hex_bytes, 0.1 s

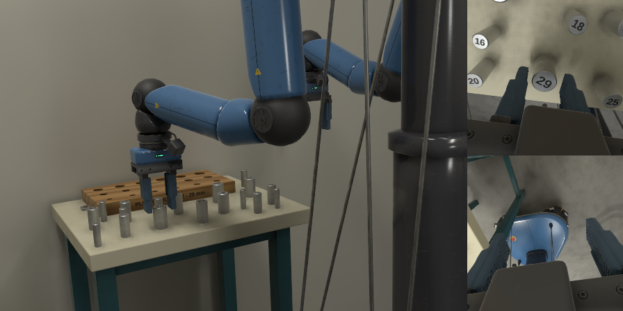R 200 217 1480, 0 100 0, 90 0 44, 94. L -169 307 1088, 0 100 0, 90 0 43, 40. Base. Camera 358, -1 19 98, 100 5 0

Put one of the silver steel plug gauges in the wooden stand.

8008008008008008000008037FF812800800800FE9800800800
